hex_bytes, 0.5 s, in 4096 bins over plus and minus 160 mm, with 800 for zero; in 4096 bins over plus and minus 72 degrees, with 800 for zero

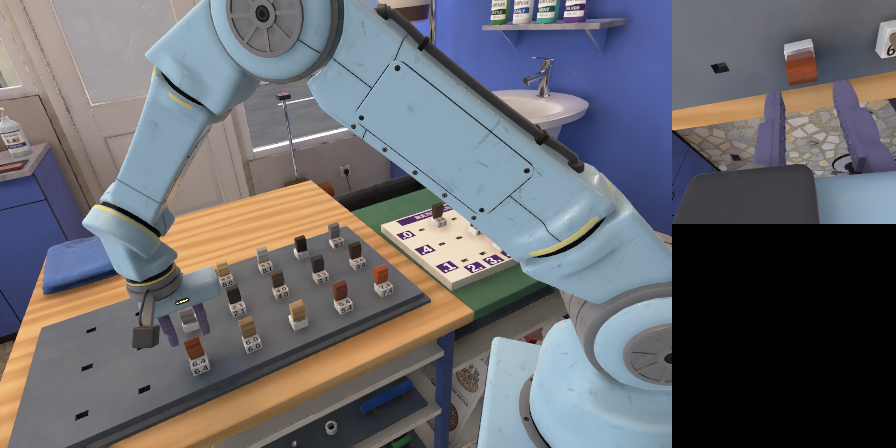R -278 396 426, 0 100 0, 90 0 44, 34. Base. Camera 495, -5 48 88, 99 10 0

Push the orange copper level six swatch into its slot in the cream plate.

801807A7B800800800872800800800
